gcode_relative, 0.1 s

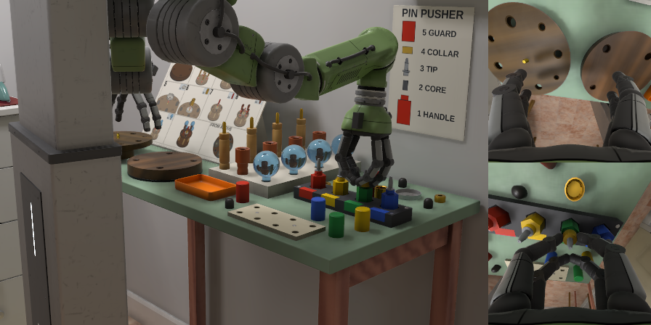R 439 -109 71, -14 -6 -99, 40 -92 0, 17, tips 18 -15 146, 18 17 147, -18 5 143, -18 -6 143. L 196 494 109, 0 0 -100, 34 -94 0, 126, tips 18 74 147, 18 -74 147, -18 -74 147, -18 74 147. Base. Camera -422 -1125 448, 49 84 -25, 86 -50 0

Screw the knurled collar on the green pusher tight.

T1 G91 G1 X-1.2 Y1.7 Z0.0 A0.0 B0.0 C-6.0 S1.8
